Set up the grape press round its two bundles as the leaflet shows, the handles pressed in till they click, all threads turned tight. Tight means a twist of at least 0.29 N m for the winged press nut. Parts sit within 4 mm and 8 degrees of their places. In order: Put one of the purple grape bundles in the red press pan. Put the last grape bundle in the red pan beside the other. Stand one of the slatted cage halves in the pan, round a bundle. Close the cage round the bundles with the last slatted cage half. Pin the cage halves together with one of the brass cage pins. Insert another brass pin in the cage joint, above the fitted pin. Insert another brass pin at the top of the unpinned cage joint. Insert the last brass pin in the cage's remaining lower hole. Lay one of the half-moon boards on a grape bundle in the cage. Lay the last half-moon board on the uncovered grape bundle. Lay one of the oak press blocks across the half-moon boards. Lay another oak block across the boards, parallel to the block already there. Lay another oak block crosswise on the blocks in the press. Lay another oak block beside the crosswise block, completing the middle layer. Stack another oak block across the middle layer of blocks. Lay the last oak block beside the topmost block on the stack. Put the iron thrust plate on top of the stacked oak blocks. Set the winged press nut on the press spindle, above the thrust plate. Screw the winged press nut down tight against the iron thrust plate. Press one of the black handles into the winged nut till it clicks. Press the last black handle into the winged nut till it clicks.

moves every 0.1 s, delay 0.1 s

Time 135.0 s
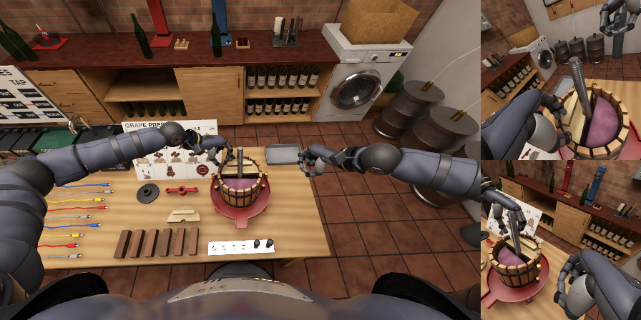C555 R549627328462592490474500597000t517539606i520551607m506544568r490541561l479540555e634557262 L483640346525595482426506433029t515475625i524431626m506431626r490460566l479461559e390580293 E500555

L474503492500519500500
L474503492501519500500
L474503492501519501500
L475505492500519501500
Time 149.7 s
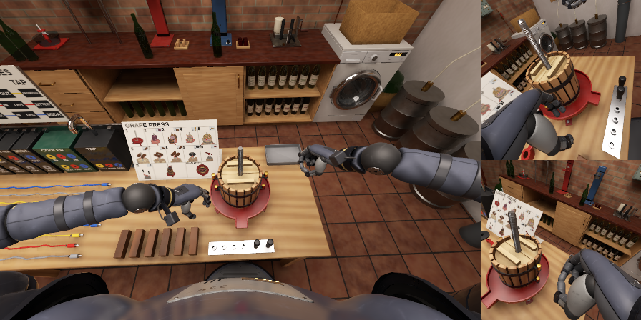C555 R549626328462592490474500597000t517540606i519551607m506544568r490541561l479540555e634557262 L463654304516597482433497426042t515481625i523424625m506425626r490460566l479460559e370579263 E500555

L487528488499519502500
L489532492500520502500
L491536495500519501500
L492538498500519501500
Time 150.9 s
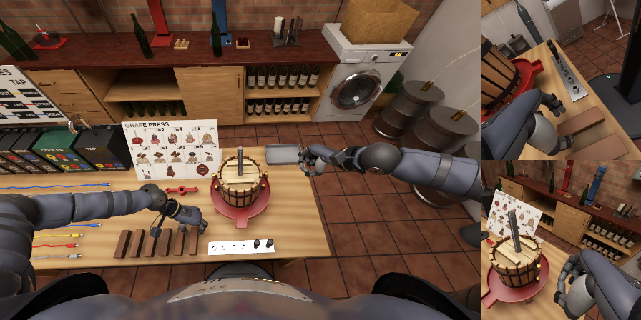C555 R549626328462592490474500597000t517540606i519551607m506544568r490541561l479540555e634557262 L452693297492597478400491496042t515481625i523424625m506425626r490460566l479460559e384590278 E500555

hold
hold
L500503499
L501508500499500500500
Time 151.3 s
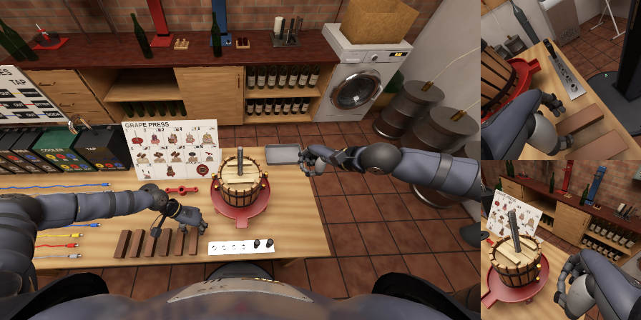C555 R549626328462592490474500597000t517540606i519551607m506544568r490541561l479540555e634557262 L451694297491597479400491498042t515481625i523424625m506425626r490460566l479460559e384590279 E500555

L501513500
L500516500t500493500i500504500m500505500
L500514499t500492500i500505500m500506500
L500509500t500493500i500505500m500506500
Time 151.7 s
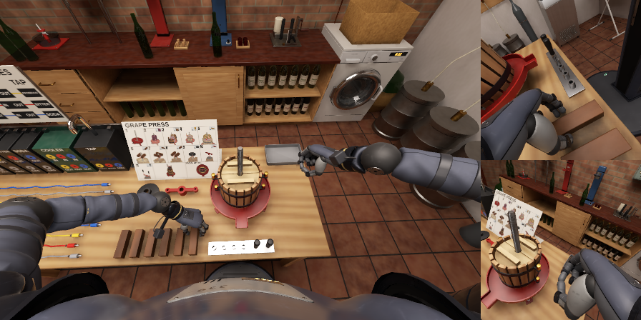C555 R549626328462592490474500597000t517540606i519551607m506544568r490541561l479540555e634557262 L451699297491597478400491498039t515480625i523425625m506426626r490460566l479460559e387594278 E500555

L500505500t500494499i500505500m500506499
Lt500499499i500505500m500506499
Li500505500m500501500
Lt500498500i501500500m500501500
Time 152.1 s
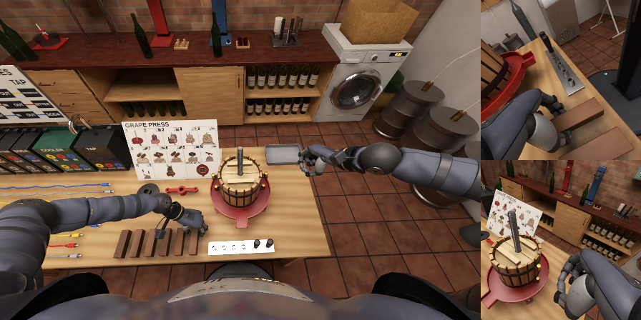C555 R549626328462592490474500597000t517540606i519551607m506544568r490541561l479540555e634557262 L452702297491597478400491498028t515475625i523432625m507433626r490460566l479460559e388596278 E500555

Lt500490498i500501499m500503499r500500499
Lt501483496i499504498m499506497r500500497l500500497
L500499500t501481495i499508498m499508497
L501494502m499509497r500500497
L502487505m500509497r500500497l501499498
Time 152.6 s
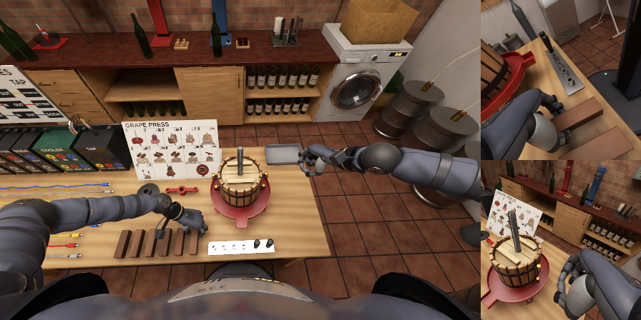C555 R549626328462592490474500597000t517540606i519551607m506544568r490541561l479540555e634557262 L452702297491597478400491498026t515473624i523432625m506432625r490460564l479460557e388596278 E500555

L503477511l501499498e495484508
L504467516r500500497l501499498e493479510
R500500500 L505459522l500500498e492478510
L507455524r500499497l500500498e493478510
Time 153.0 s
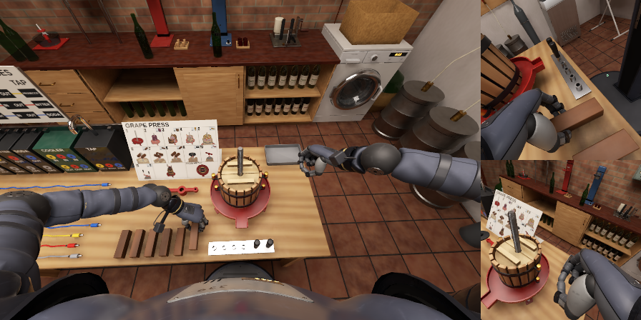C555 R549627328462592490474500597000t517540606i519551607m506544568r490541561l479540555e634558262 L453692302491597478400491498025t515473624i524433625m506432625r490460560l479459554e386590281 E500555

L508454526499499499500e496479511
L509455527r500499498l500499498e499481512
L510456528e501482513
L510456528499500500500e503483513
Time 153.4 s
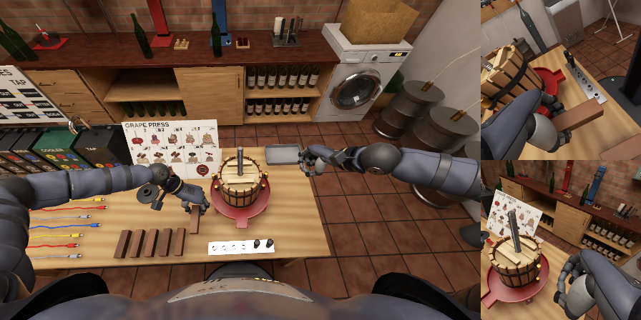C555 R549626328462592490474500597000t517540606i519551607m506544568r490541561l479540555e634557262 L456672313492597478400492497025t515473624i524433625m506432625r490459558l479459552e384581285 E500555

L510456527r500499499e504483513
L511456528499500499500e506484514
L514459530e511486518
L519463532499500499500r499499499
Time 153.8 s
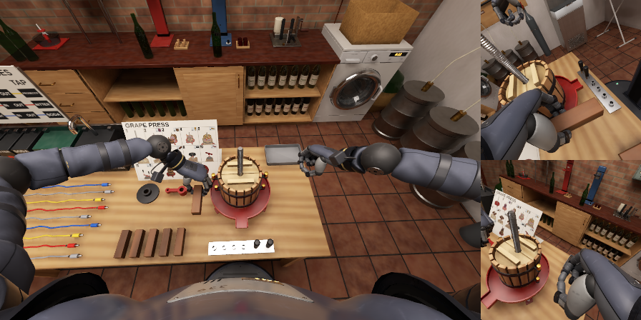C555 R549626328462592490474500597000t517540606i519551607m506544568r490541561l479540555e634557262 L461653325493597477400492497025t515473624i524433625m506432625r490458556l478458551e385573291 E500555

L527471533
L533478534499500499500
L537485533
L539491531499499500500e542500526
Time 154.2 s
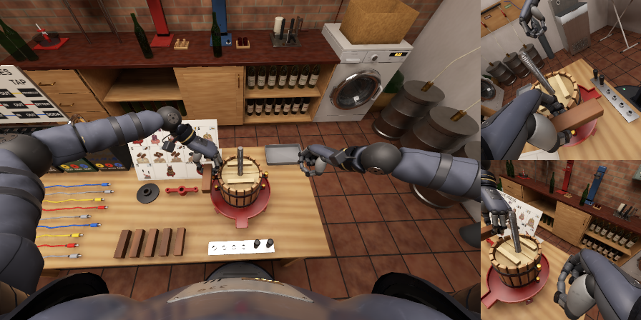C555 R549626328462592490474500597000t517540606i519551607m506544568r490541561l479540555e634557262 L472640339494597475400493498025t515473624i524433625m506432625r490458556l478458551e396570301 E500555

L538497521499499500500e537499520
L534501509500500499500
L524504499
L514503495
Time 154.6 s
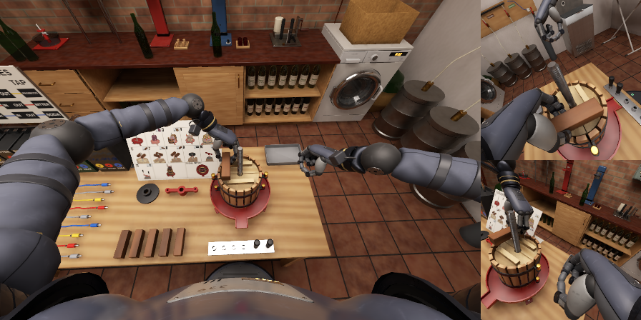C555 R549627328462592490474500597000t517540606i519551607m506544568r490541561l479540555e633557261 L488638348495596474400494497025t515473624i524433625m506432625r490458556l478458551e411571310 E500555

L506502496
hold
hold
hold
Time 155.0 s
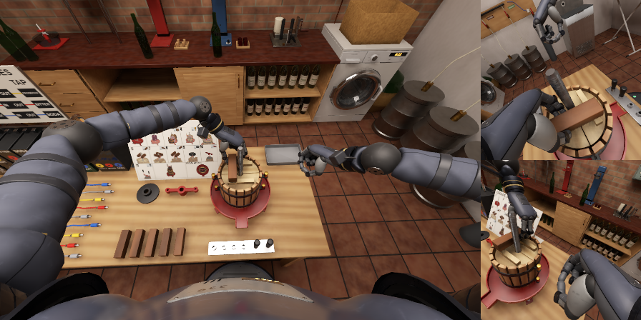C555 R549626328462592490474500597000t517540606i519551607m506544568r490541561l479540555e634557262 L492639347495596474400494497025t515473624i524433625m506432625r490458556l478458551e414572311 E500555

L499502500
L498504500
L497505500500499501500
L497505500t501488497i499506499m500507498
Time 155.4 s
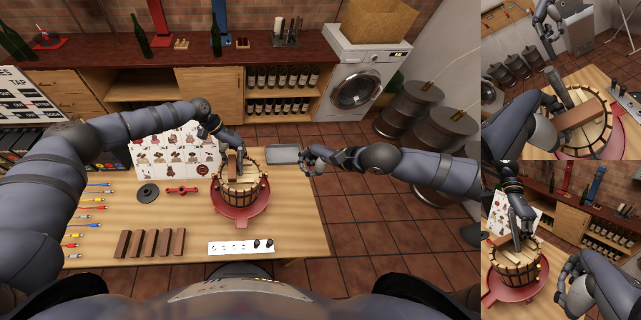C555 R549626328462592490474500597000t517540606i519551607m506544568r490541561l479540555e634557262 L491640347495597474400494497025t515473624i524433625m506432625r490458556l478458551e413572311 E500555

L498505500t500496499i500502499m500502499
L500505500t500501500i500499500m500499500
L501503500t500502500i500498500m500498500
L500501500t500503500i500497500m500497500
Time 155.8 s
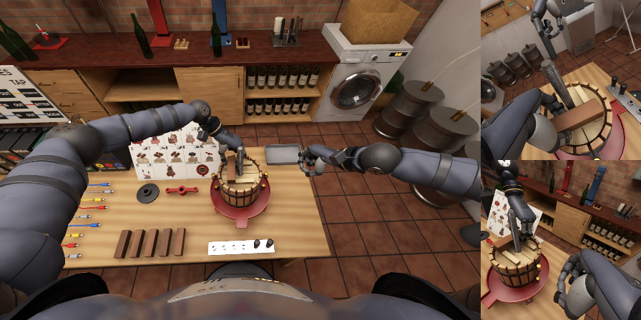C555 R549626328462592490474500597000t517540606i519551607m506544568r490541561l479540555e634557262 L491643347495596474400493496028t515475624i524432625m507431625r490458556l478458551e414573310 E500555

Lt500504500i500496500m500496500
Lt500504500r500500503l500502504
Li500498500r500501504l500501503
Lr500502507l501502506
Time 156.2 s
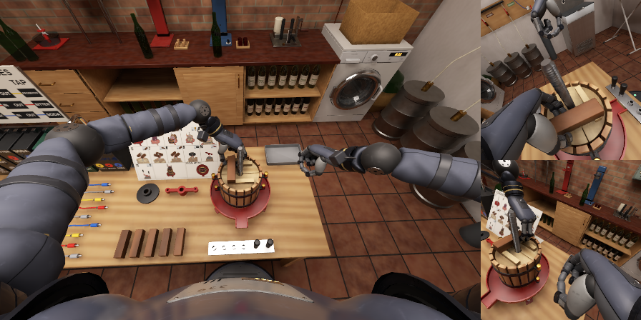C555 R549626328462592490474500597000t517540606i519551607m506544568r490541561l479540555e634557262 L491643347495596474400493496036t515479624i524428625m507427625r490458558l478460553e414574310 E500555

Lr500500504l501501504
Lr500500503l501501504
Lr500500502
L499500499r500500502l500500502
Lr500500502
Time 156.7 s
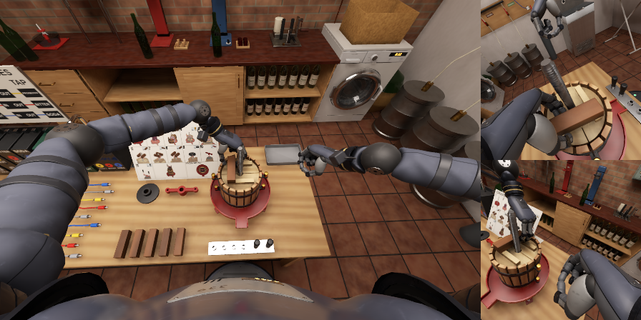C555 R549626328462592490474500597000t517540606i519551607m506544568r490541561l479540555e634557262 L491643347495596474400493496037t515479624i524427625m507427625r490459564l479461558e414574310 E500555

hold
Lr500501501
hold
L500496502
L501490504
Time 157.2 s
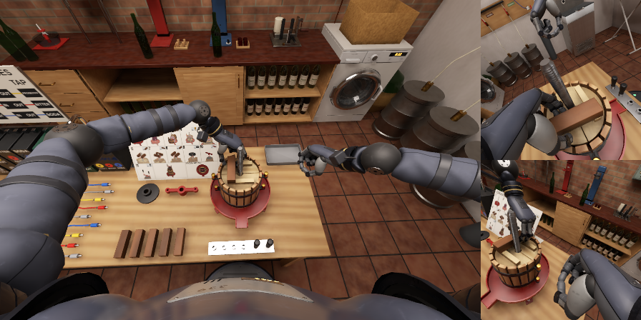C555 R549626328462592490474500597000t517540606i519551607m506544568r490541561l479540555e634557262 L491643347494596474400493496037t515479624i524427625m507427625r490460566l478461560e413574310 E500555

L499482506
L496473509
L488473506e491483501
L477485498
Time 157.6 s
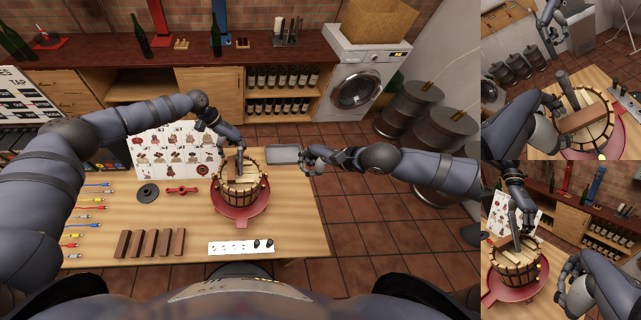C555 R549626328462592490474500597000t517540606i519551607m506544568r490541561l479540555e634557262 L490633350495597474400494496038t515479624i524427625m507427625r490460566l478461560e413570311 E500555

L467500489501500501500t500502500i500498500m500498500
L460512481501501501500
L457521476501501501500t500502500i500498500
L458525474e466505475
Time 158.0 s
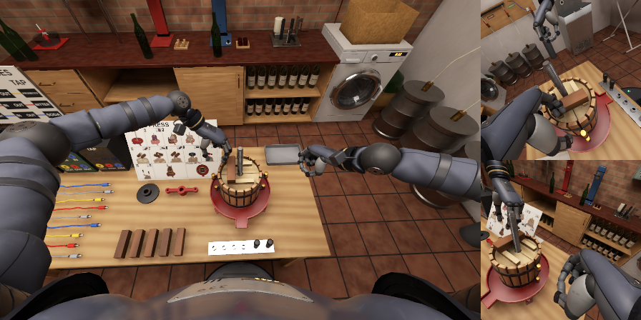C555 R549627328461592490474500597000t517540606i519551607m506544568r490541561l479540555e634557262 L475635345493597476400492497041t515481624i524425625m507425625r490460566l478461560e401568306 E500555

L461528472501500501500e469504475
L465530470
L469533468500501501500
L472535468
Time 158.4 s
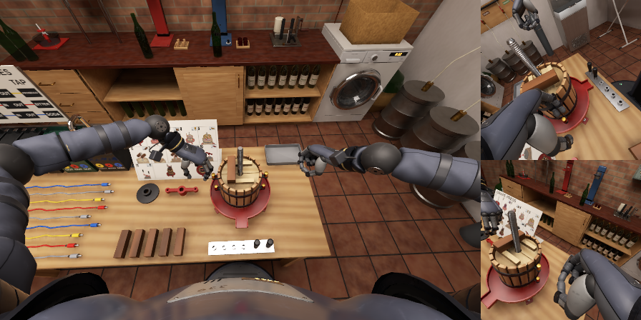C555 R549626328461592490474500597000t517540606i519551607m506544568r490541561l479540555e634557262 L458647332492597477400491497042t515482624i524425625m507425625r490460566l478461560e387570294 E500555

L477537467
L481539466501500500500e488509480
L484540465
L486541465
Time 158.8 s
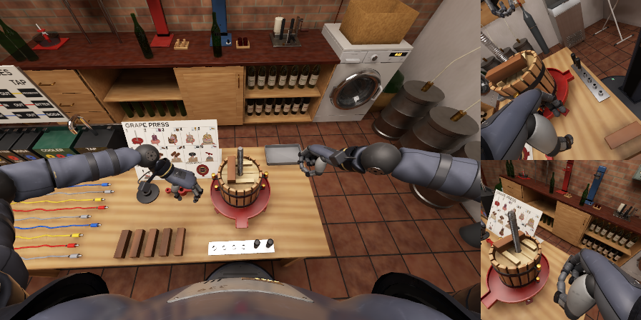C555 R549626328462592490474500597000t517540606i519551607m506544568r490541561l479540555e634558262 L448665318492597478400491497042t515482624i524425625m507425625r490460566l478461560e380575284 E500555

L487541465500500501500
L486540466
L485538470
L485535476
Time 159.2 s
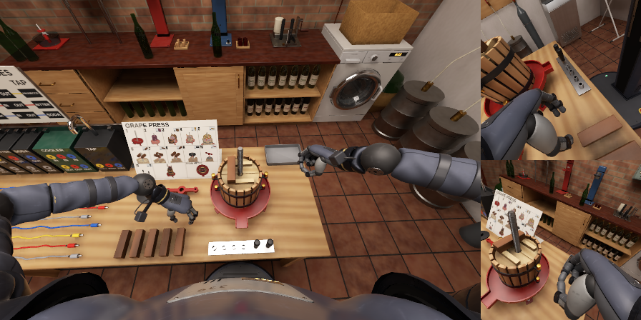C555 R549627328462592490474500597000t517540606i519551607m506544568r490541561l479540555e634558262 L442682303491597478401490497042t515482624i524425625m507425625r490460566l478461560e378582277 E500555

L487528484e502511494
L490520492
L494511497
L498504498
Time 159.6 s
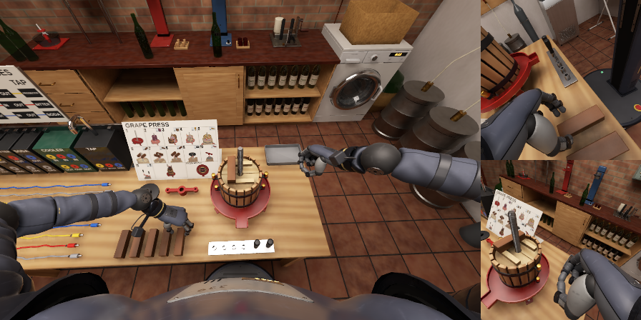C555 R549626328462592490474500597000t517540606i519551607m506544568r490541561l479540555e634557262 L437693297491597478401490497042t515482624i524425625m507425625r490460566l478461560e378586273 E500555

L500501499
hold
hold
L501503500501501500500
L501508501
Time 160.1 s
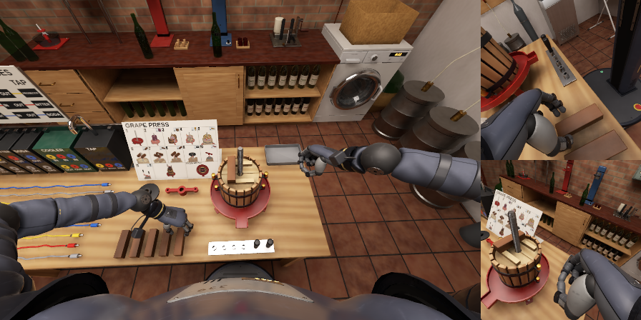C555 R549626328462592490474500597000t517540606i519551607m506544568r490541561l479540555e634557262 L437694296491597478401490497042t515482624i524425625m507425625r490460566l478461560e379587273 E500555

L501513501
L501516500t500495500i500504500m500505500
L500514499i500505500
L500510500t500495500i500505500m500505500
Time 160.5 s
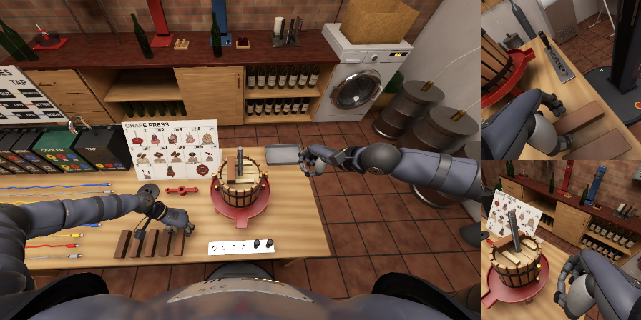C555 R549626328462592490474500597000t517540606i519551607m506544568r490541561l479540555e634557262 L437699296491597479401490498040t515481624i524426625m507426625r490460566l478461560e381591273 E500555

Lt500496500i500505500m500506500
L500501500t500496500i500505500m500505500
Lt500496500i500505500m500506500
Lt500501500i500505500m500500499
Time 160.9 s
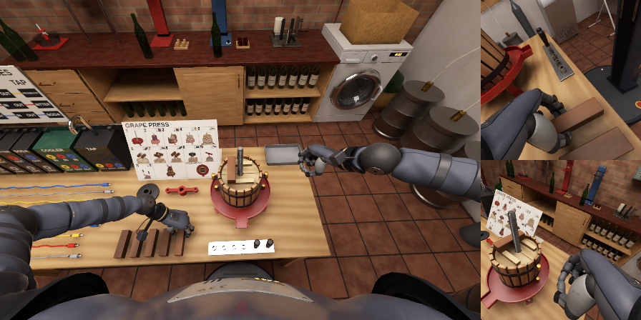C555 R549626328462592490474500597000t517540606i519551607m506544568r490541561l479540555e634557262 L437702296491597479400490498028t515476625i524432625m507433626r490460566l478461560e382593273 E500555

Lt500493498i499502499m499504498l501500499
Lt501486496i499504498m499506497r500500497l501500497
L500499500t502480495i499506498m499508497
L500494502i499508498m500509497r500500497l501500497
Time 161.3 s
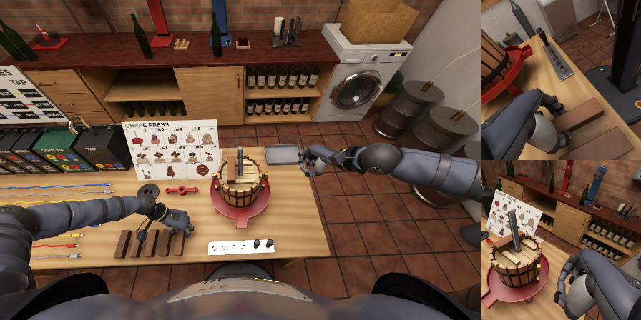C555 R549626328462592490474500597000t517540606i519551607m506544568r490541561l479540555e634557262 L437702296491597479401490498026t515475624i524434625m506434625r490460565l479461559e382593273 E500555

L501486504t501484496r500500497l501500497
L503473510
L506462515r500500497l500500498e491477508
L512456522r500499497l500500498e494477512
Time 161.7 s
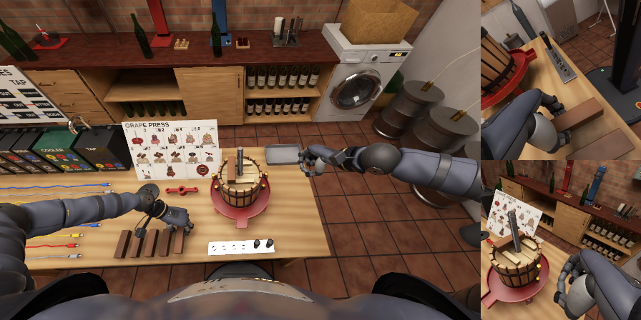C555 R549626328462592490474500597000t517540606i519551607m506544568r490541561l479540555e634557262 L438695299491597479401490498025t515474624i524433625m506434625r490460561l479461555e380589274 E500555

L516456527499500499500e498481514
L520458531r500499498l500499498
L521460533
L522460533499500500500
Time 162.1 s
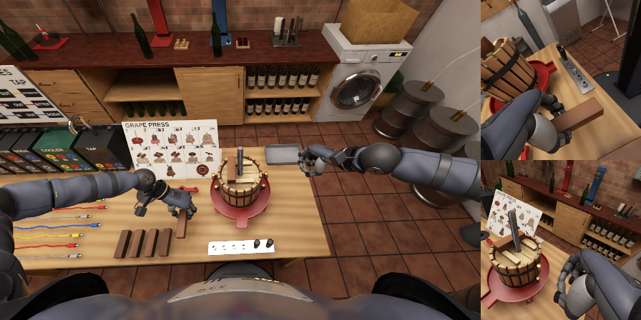C555 R549626328462592490474500597000t517540606i519551607m506544568r490541561l479540555e634557262 L443679308492597479400491498025t515474624i524434625m506434625r490459558l479461553e379580280 E500555

L522460533r500499499l500499499
L522461534e513487523
L522461534e515485524
L522460533499500499500r499499499l500499500
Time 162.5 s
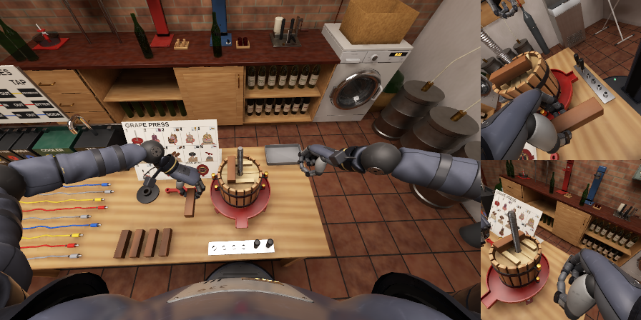C555 R549626328462592490474500597000t517540606i519551607m506544568r490541561l479540555e634557262 L454659325492597478400491498025t515474624i524434625m506434625r490458557l478459551e384575289 E500555

L522460533
Rt500501499 L522462533
L524463534
L528465534499499500500e529487525
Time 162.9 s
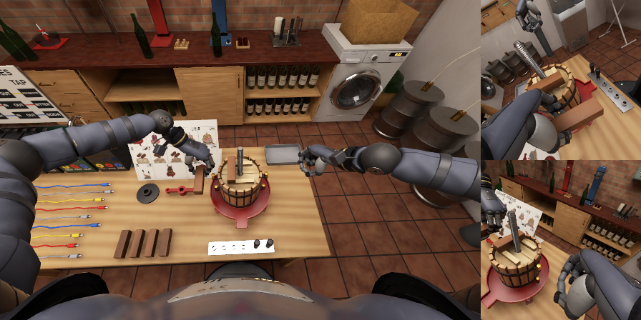C555 R549626328462592490474500597000t517539606i519551607m506544568r490541561l479540555e634557262 L463642339492597477400492498025t515474624i524434625m506434625r489457556l478458551e392570298 E500555

L532469534499499499500e534487526
L535473534
L538476533500500499500
L540479532499500499500
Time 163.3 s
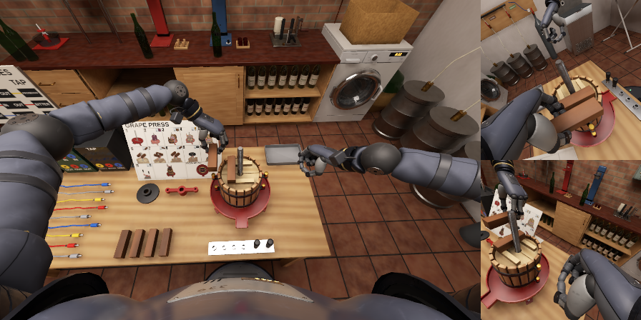C555 R549626328462592490474500597000t517539605i519551607m506544568r490541561l479540555e634557262 L477628354493597476400493498025t515474624i524434625m506434625r489457556l478458551e406565309 E500555

L541483531
L542493522
L543504510500500500500
L541518495e533507502
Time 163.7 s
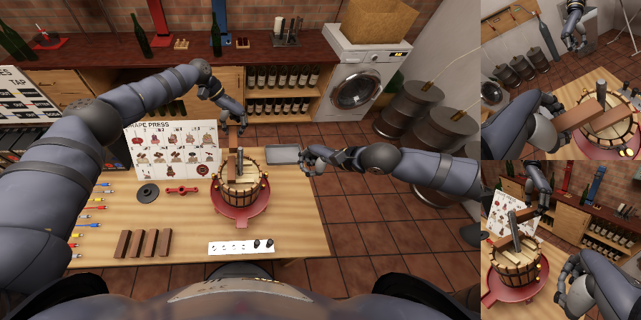C555 R549626328462592490474500597000t517539605i519551607m506544568r490541561l479540555e634557262 L495621366494597475400494498025t515474624i524434625m506434625r489457556l478458551e430564317 E500555

L536527483e518512499
Rt501502500 L524528475t499484496e500514497
L511524473e486512496
L499520472e476509496
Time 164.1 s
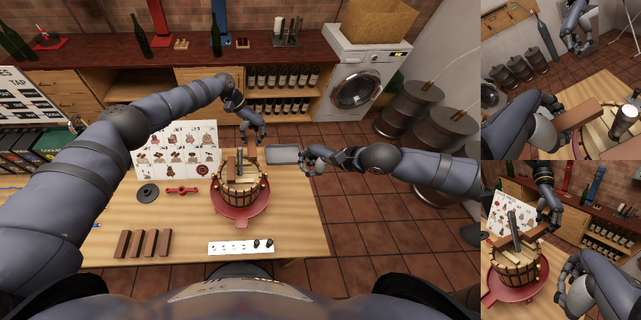C555 R549626328461592490474500597000t517539606i519551607m506544568r490541561l479540555e633557262 L510631361494596474400493498025t515474624i524434625m506434625r489457556l478458551e439568317 E500555

Rt500502499 L493516473e473507495
L491511478e477505495
L492507485e483503496
L496503492t502484496e491501498
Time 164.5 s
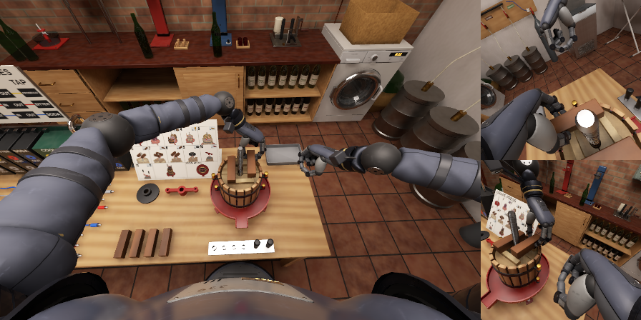C555 R549626328462592490474500597000t517540606i519551607m506544568r490541561l479540555e634557262 L509638350494597475400493498025t514474624i523434625m506434625r489457556l478458551e429572315 E500555

Le497500499
hold
hold
L499502500500499500500
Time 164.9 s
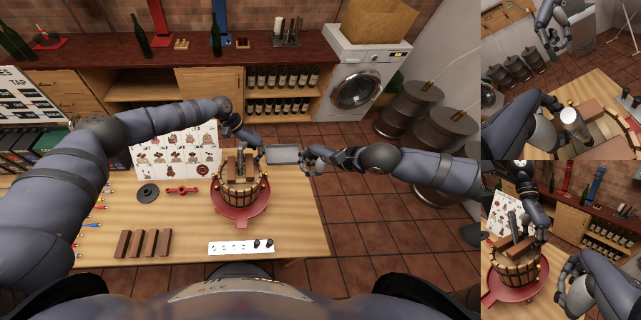C555 R549626328462592490474500597000t517540606i519551607m506544568r490541561l479540555e634557262 L508639348494597475400494498025t514474624i523434625m506434625r489457556l478458551e427572315 E500555

L498504499501499499500
L498505499501499499500
Rt500501499 L498505499502499500500t501487497i499506498m500506498
L499505500t500496499i500502499m500502499
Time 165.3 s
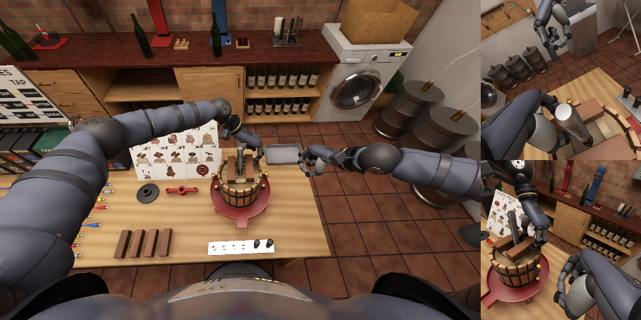C555 R549626328462592490474500597000t517540606i519551607m506544568r490541561l479540555e634557262 L508641348496597476400495496025t514474624i523434625m506434625r489457556l478458551e426573314 E500555

L500505500t500501500i500499500m500499500
L500503500t500502500i500498500m500498500
Lt500503500i500497500m500497500
Lt500504500i500496500m500496500
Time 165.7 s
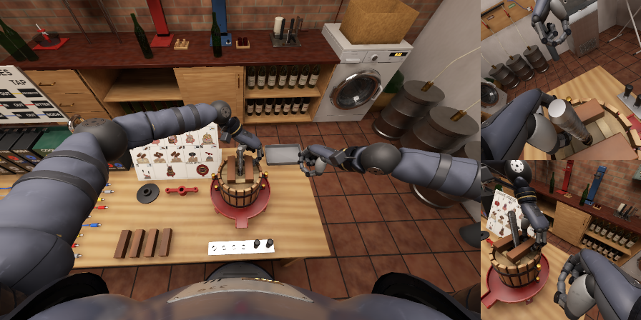C555 R549626328462592490474500597000t517539606i519551607m506544568r490541561l479540555e634557262 L507643348495597477400494496029t514476624i524433625m507432625r489457556l478458551e425573314 E500555

Li500495500m500496500r500501502l501502502
Lt501502500m500497500r500502506l500501503
Lr501502506l501502506
L500499500r500500502
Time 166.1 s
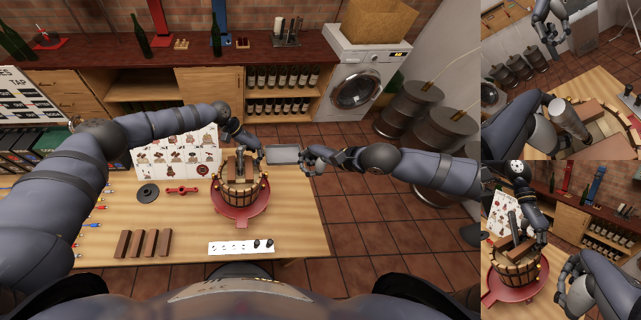C555 R549626328462592490474500597000t517539606i519551607m506544568r490541561l479540555e634557262 L507643348495597477400494496037t514479624i524428625m507428625r490458557l478459552e425574314 E500555

L500494501r500500502l500500503
L499486503r500501503l500500502
L497477506
L492471507r500500502
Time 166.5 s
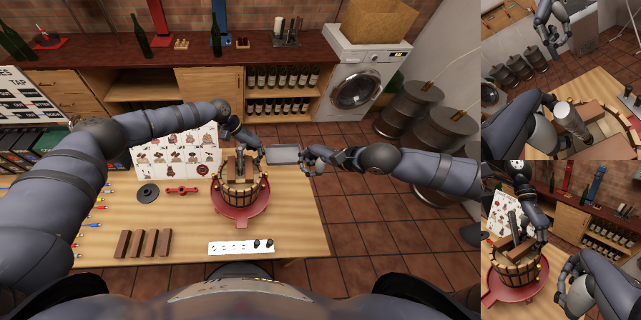C555 R549626328462592490474500597000t517539606i519551607m506544568r490541561l479540555e634557262 L507641348495597477400494496038t515480624i524427625m507427625r490459562l478460557e425572314 E500555

L479476505r500499502l501500501e482484499
L465486503t500502500i500498500m500498500e473488495
L454495499r500500501e466495490
L448502495e462500485
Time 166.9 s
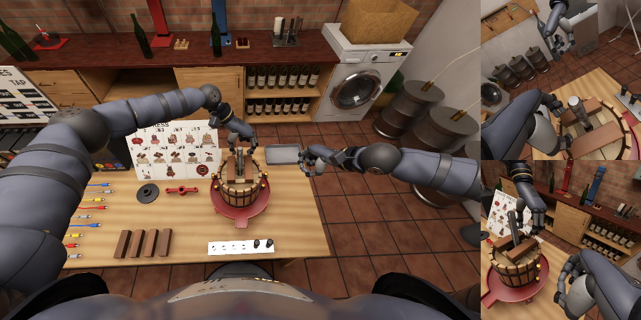C555 R549626328461592490474500597000t517539606i519551607m506544568r490541561l479540555e633557262 L498630351495597477400494496039t515480624i524426625m507426625r490460566l479461559e417566314 E500555

L448508488500500501500e460500481
L452513481e462502479
Rt501502499 L457518475500501501500e464505476
L461521471e467505475
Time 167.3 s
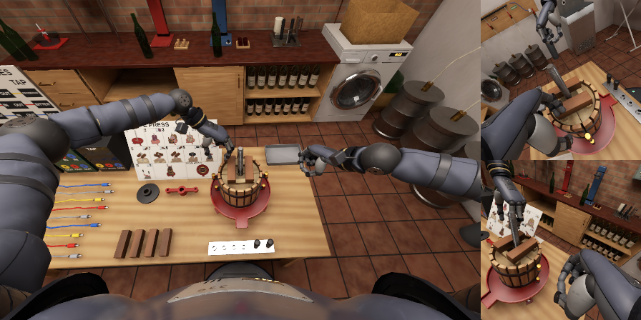C555 R549626328462592490474500597000t517539606i519551607m506544568r490541561l479540555e634557262 L477633346495597478400494496042t515482624i524425625m507425625r490460566l479461559e400566305 E500555

L465524467
L468525466
L469527465500501501500
L469528466
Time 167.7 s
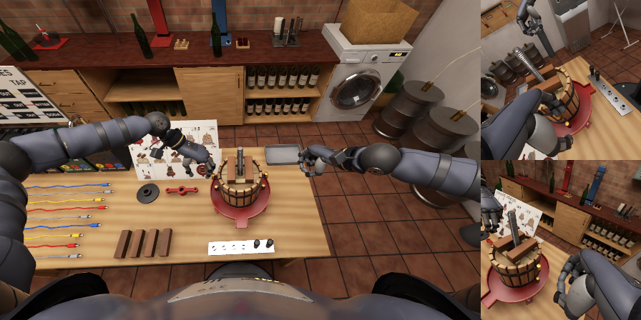C555 R549627328462592490474500597000t518539605i519551607m506544568r490541561l479540555e634557262 L461644332494597478400493496042t515482624i524425625m507425625r490460566l479461559e386569294 E500555

L470530467
L470532469
L470534471e487505479
Rt500502500 L472536473
